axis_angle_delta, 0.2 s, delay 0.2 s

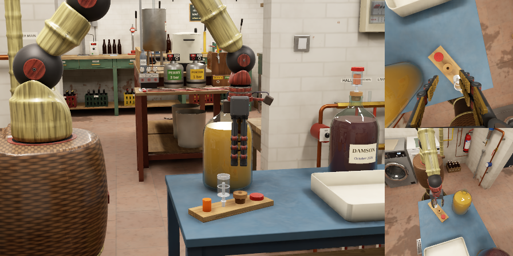R 574 -91 159, 0 0 -100, -41 -91 0, 58. Camera 32 -1399 527, 29 94 -20, 96 -29 -1

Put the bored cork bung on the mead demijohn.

position: 0.4 0.1 -3.9
